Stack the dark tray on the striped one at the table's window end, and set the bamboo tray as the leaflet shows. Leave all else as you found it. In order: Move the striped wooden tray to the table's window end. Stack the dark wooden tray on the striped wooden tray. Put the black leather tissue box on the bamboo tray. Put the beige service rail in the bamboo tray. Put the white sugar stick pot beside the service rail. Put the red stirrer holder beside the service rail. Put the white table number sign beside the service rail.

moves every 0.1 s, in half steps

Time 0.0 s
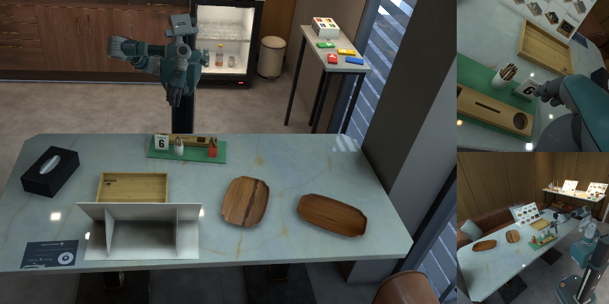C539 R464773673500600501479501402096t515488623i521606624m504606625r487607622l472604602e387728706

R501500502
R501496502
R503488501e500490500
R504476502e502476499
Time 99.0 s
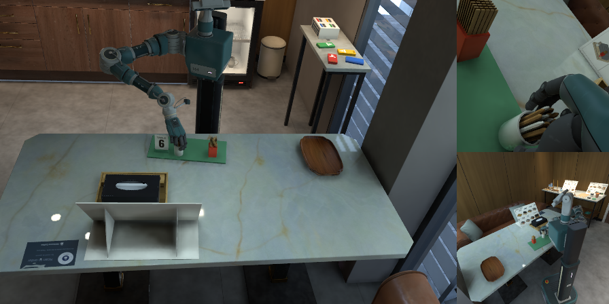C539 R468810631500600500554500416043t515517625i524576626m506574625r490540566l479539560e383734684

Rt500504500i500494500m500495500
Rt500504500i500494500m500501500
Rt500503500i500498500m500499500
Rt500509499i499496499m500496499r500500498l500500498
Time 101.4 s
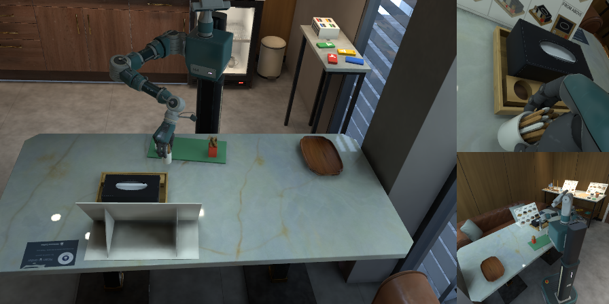C539 R455800602500600500452500412037t516519624i524571626m507571625r490543556l478542551e397735670

R481488453500554500500
R481488453500554500500
R480488451499554503500
R480490451499552503500e557500467
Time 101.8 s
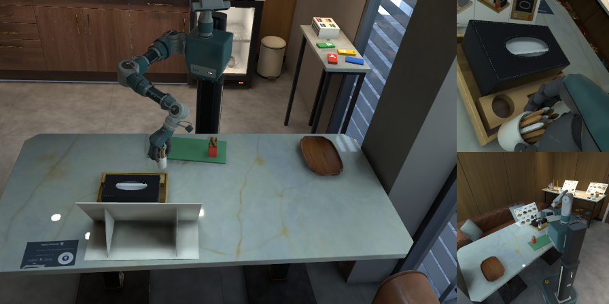C539 R451798591500600500422500438037t516519624i524571626m507571625r490543556l478542551e408737663

R481494450500552500500e561502469
R481500453500552500500e567508470
R484508458498548501500e571514470
R489516469498536501500e560512478
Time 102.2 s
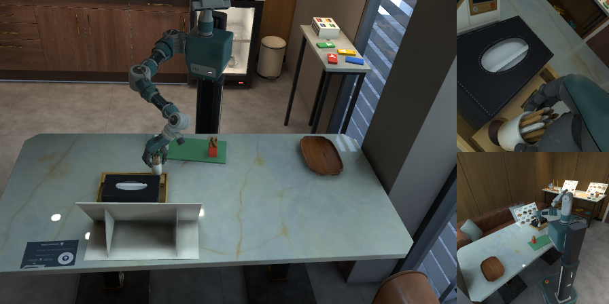C539 R447799581500600500405500470037t516519624i524571626m507571625r490543556l478542551e421738657

R492522481498522501500e542516487
R496516493498510501500
hold
hold
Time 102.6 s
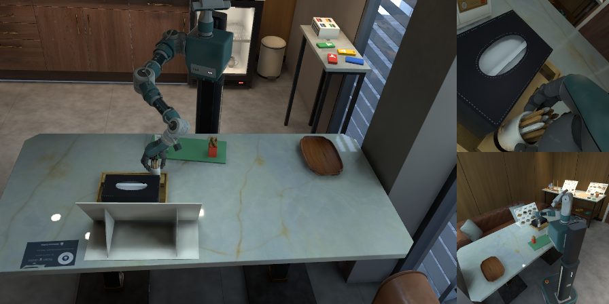C539 R446802580500600500403500477037t516519624i524571626m507571625r490543556l478542551e426740655

hold
R501506502
R500514500499500498500
R501514502
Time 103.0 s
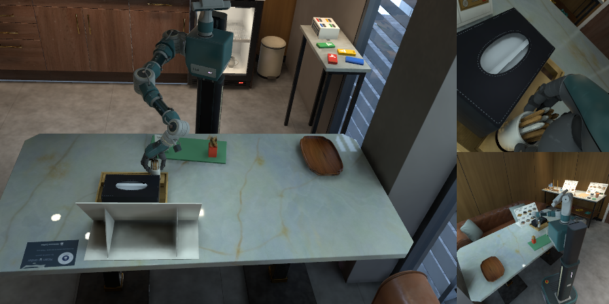C539 R446804579501600499403501477037t516519624i524571626m507571625r490543556l478542551e426741656

R501508502
R501510502
R501514502
R502516503
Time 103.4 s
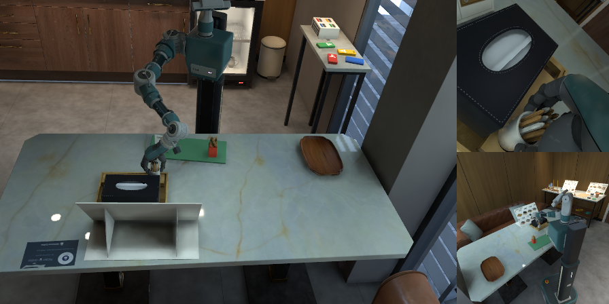C539 R445807579501600499403501477037t516519624i524571626m507571625r490543556l478542551e427743656

R504518502
R503516501
R501512502
R501506502
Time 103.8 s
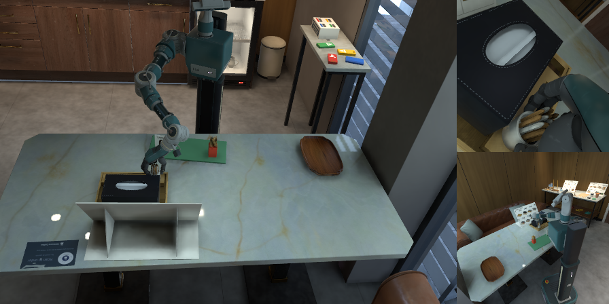C539 R446810579501600499403501477037t516519624i524571626m507571625r490543556l478542551e427745656

hold
hold
Rt500510499i499495499m500496499
Rt499500500i500500501m500500501
Rt500499500i500501500m500501500
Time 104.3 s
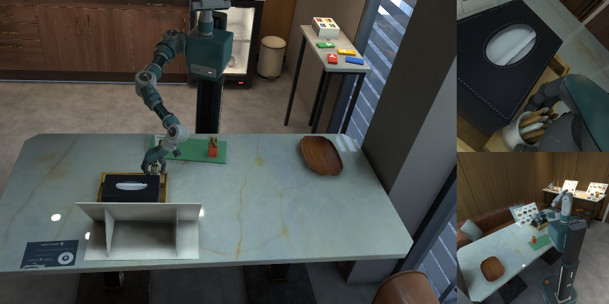C539 R446810579501600499403500477038t516518625i524571626m507571625r490543556l478542551e428745656

Rt500499500i500502500m500502500
Rt500499499i500502499m500502499
Rt500498500i500503500m500503500
Rt500492500i500510500m500509500r500500503l500499503
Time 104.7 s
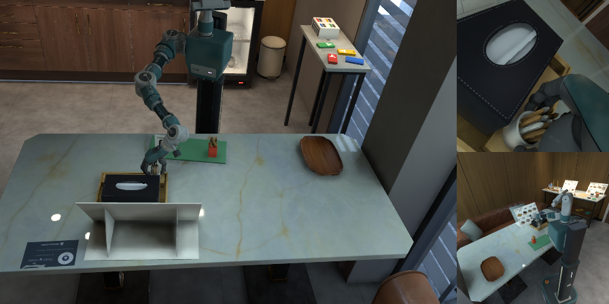C539 R446811579501600499403501477043t515516624i524574625m507574625r490543556l478542551e428745656

Rt500493500i500509500r500499504
Rt500497500r500498507l501498506
Rl500499503
Rr500501503l500500503
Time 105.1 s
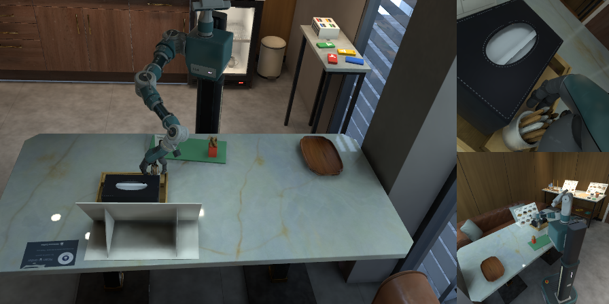C539 R446811579501600499403501477057t515511624i524583626m507582625r490541562l478540556e428745656

Rr500500502l500500502
Rr500500502
Rr500499503
Rr500500501l501500501
R502486503t500498500i500502500m500502500r500499501
